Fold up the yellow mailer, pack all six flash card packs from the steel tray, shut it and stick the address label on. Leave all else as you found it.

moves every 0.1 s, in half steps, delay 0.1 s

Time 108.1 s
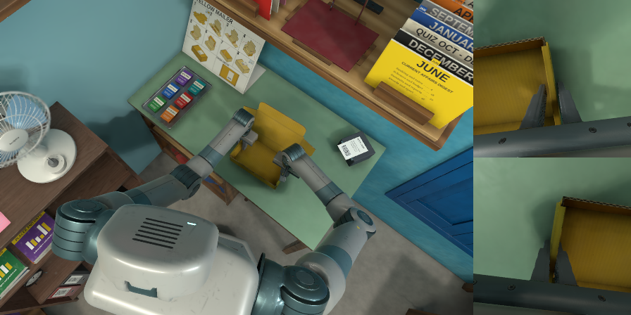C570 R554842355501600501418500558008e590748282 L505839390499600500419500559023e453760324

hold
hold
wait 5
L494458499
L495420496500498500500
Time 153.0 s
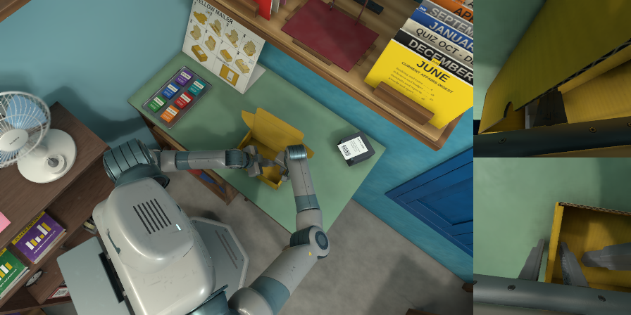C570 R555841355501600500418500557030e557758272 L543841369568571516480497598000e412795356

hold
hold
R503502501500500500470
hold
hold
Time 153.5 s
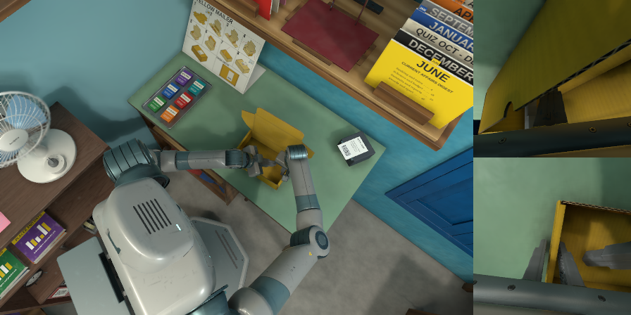C570 R556841355501600500418500557010e557758272 L543841369568571516480497598000e412795356

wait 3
R503498501
R503494501
R503488501
R503482501
R503476501
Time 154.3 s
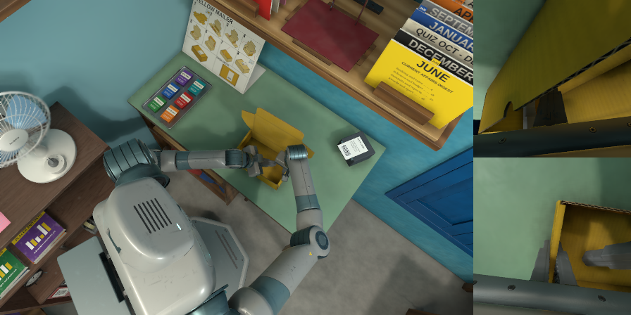C570 R555841355500600500418500557009e557758272 L543841369568571516480498598000e412795356

R503470501
R503464501500500500500
R503458501
R501456502
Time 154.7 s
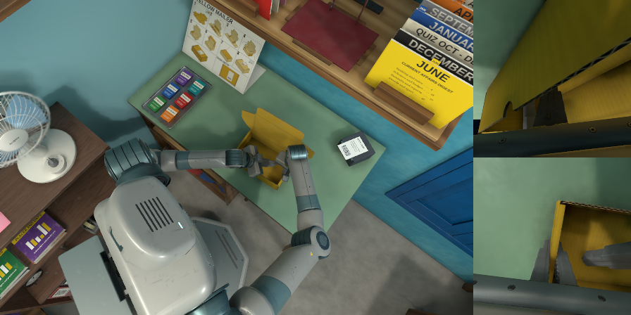C570 R556841355500600500418500557009e558758271 L543841368569571516480498598000e412795356

R500458504
hold
hold
hold
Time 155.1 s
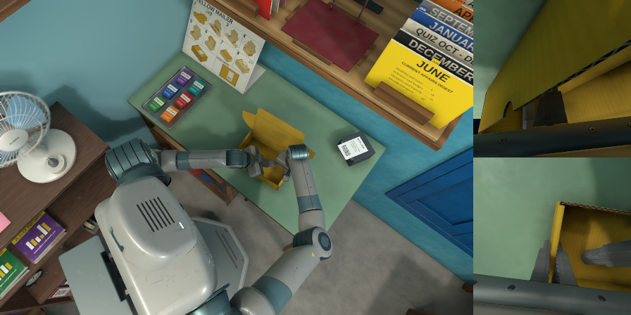C570 R556839354500600500418500557009e559758271 L543841368569571515480498598000e412795356

R500476507
R500484507
R500494507
R499502506
R499506506
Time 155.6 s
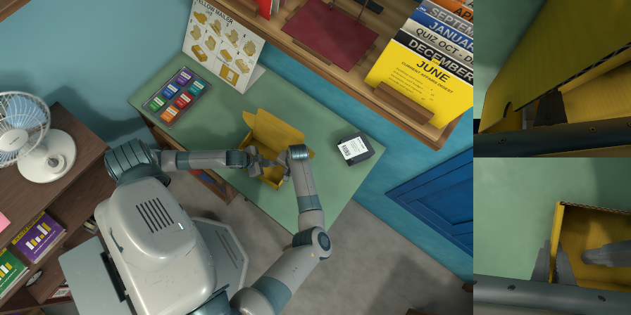C570 R556839354500600500418500557008e558758271 L543841368569571515480498598000e412795356

R499512506
R499516506
R499522506
R499526506
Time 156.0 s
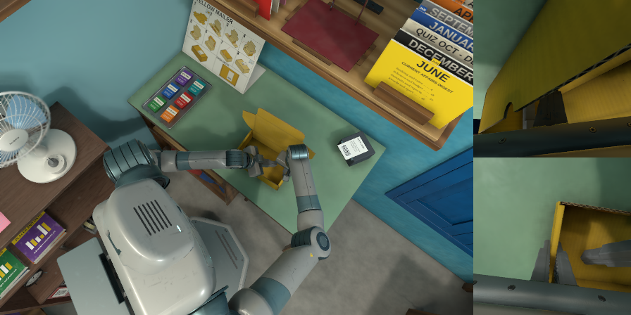C570 R556839354500600500418500557008e558758272 L543841368569571516480498598000e413795356

R499530506
R499536506
R499540506
R499546506
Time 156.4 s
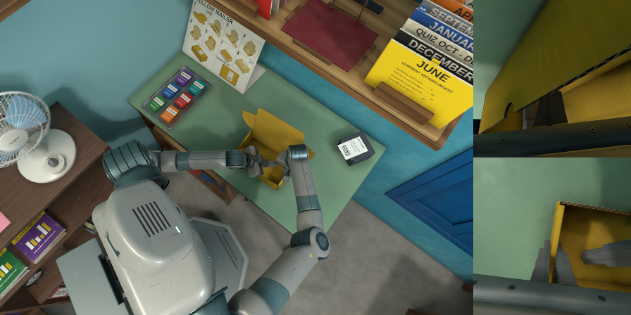C570 R556839354500600500418500557008e558758272 L543841368569570516480497598000e413795356

R499548506
hold
hold
R497538502
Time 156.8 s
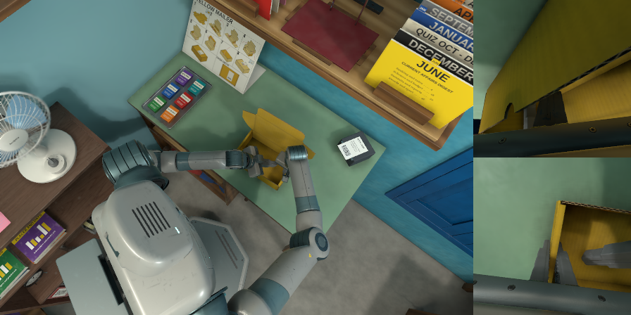C570 R556841355502600502418501557010e557759272 L543841368569570516480497598000e413795355

hold
hold
R500518500498500504500
R503502498498502504517
R503496498
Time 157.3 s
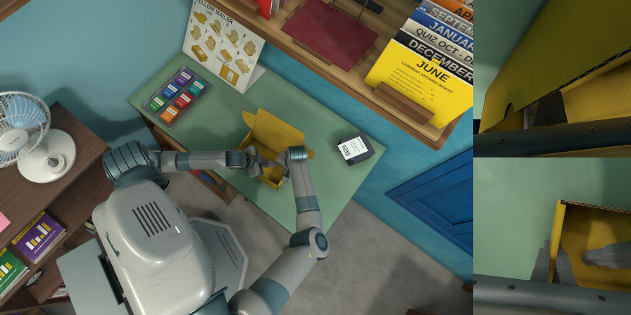C570 R556841355502600501418501557009e557759272 L543841368569570516480497598000e413795355

R503488498e511488498 L493548500
R501446497e526474496 L493532500
R501404497 L497510499499500513500
R503376498500496500500 L499480498
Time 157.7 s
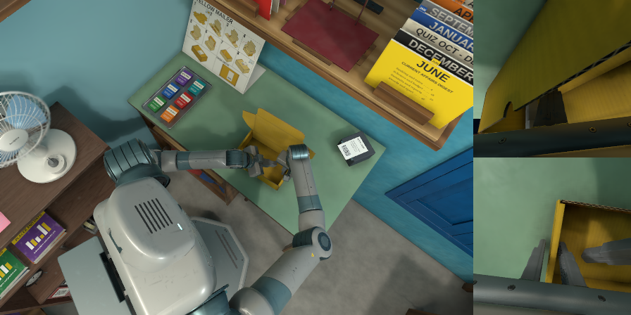C570 R557837355500600501419500558026e559758271 L543841368568571515480498598000e413795356

R504370495500492500500 L501446497
R508388490503480501500 L501406497
R511412484506470501500 L497378495
R517440478507460503500 L483376487497498499500
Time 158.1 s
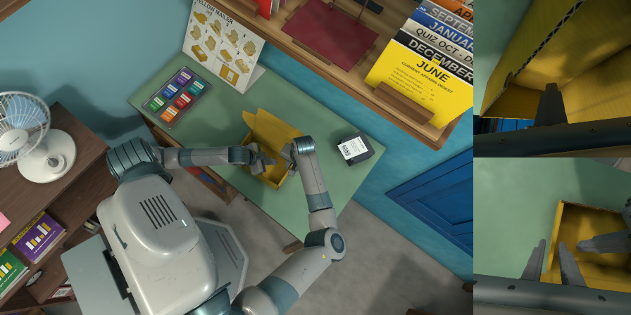C570 R558819355500600502415499553026e566751269 L544833368565574515480498598000e415795358

R522454479507454503514 L470388483496496500500
R525462480508450502500 L473422484
R523464481508448502500 L482456490
R522464479508448502500 L492482495499498498500
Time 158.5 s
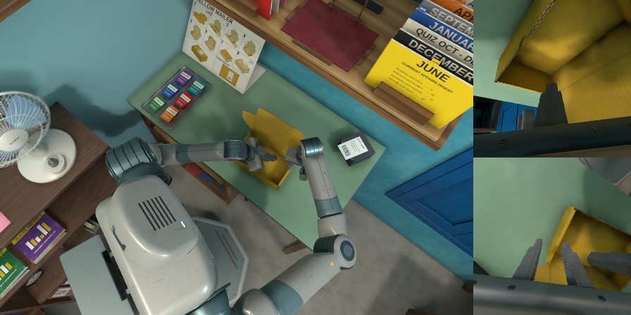C570 R561811351498600506405497531040e572746264 L540816366565575515479500598000e416793361

R522464479508448502500e534470464
R523464476509448504500
R524464478511448503500 L498500497500500500500
R522464479511450503500
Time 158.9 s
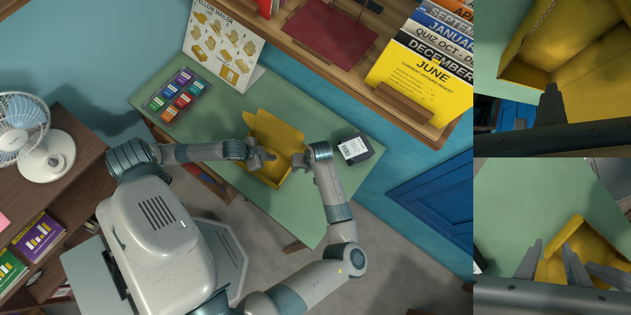C570 R565805348495599509400495502040e577742258 L540815366565574515478500598000e416793361

R523464483510450501500
R524462492508450502500
R525460498508448502500
R526458507508448502500
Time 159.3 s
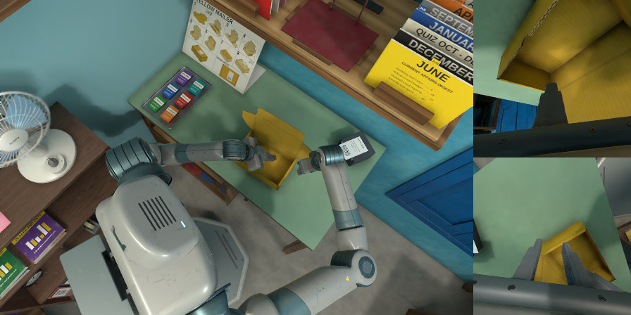C570 R569800346491599513403495475040e581738253 L540815366565574515478500598000e416793361

R527456516510448501500
R529454524511448503500
R529454531511448503500
R531454535511450503500
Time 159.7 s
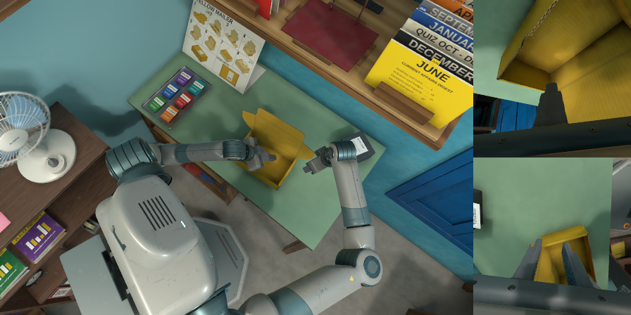C570 R573793349486598515415496448040e583733254 L540815366565574515478500598000e416793361

R530454536510450501500
R531454535510452501500
R530456536510454501500
R530468536507464500500
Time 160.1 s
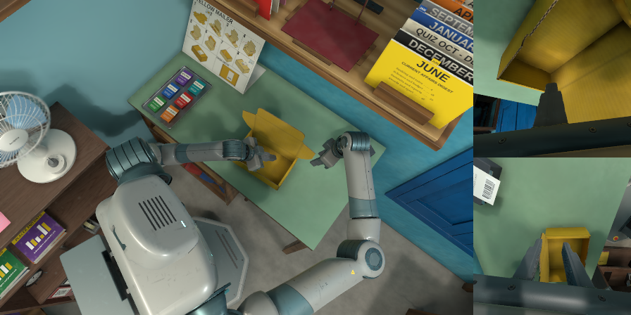C570 R578786355481597515432498427040e583728259 L540815366565574515478500598000e416793361

R529478534504476500500
R519488526
hold
hold
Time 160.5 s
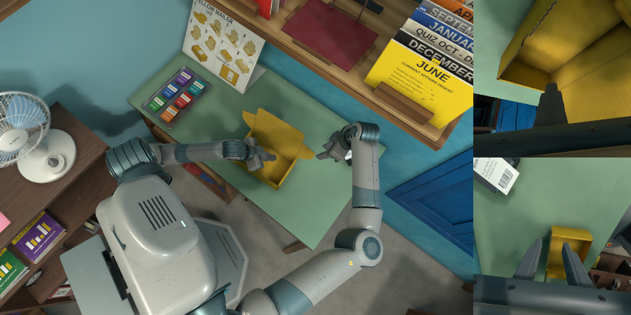C570 R582783360478596515442499418040e581723266 L540815366565574515478500598000e415793361

L501498497
hold
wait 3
R496498493 L501498497
L502498496
